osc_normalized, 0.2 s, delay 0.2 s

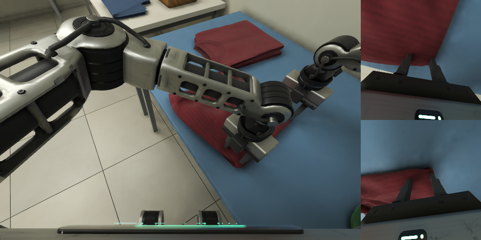R 438 -345 835, 0 0 -100, -79 -61 0, 46. L 291 -155 835, 0 0 -100, -80 -60 0, 46. Base. Head 0 56. Camera 111 0 1261, 56 0 -83, 0 -100 0

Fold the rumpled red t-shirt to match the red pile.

[0.002, 0.003, -0.049, 0.000, 0.000, 0.000, 0.16, -0.001, -0.001, -0.050, 0.000, 0.000, 0.000, 0.16, 0.000, 0.000, 0.000, 0.000, 0.000]
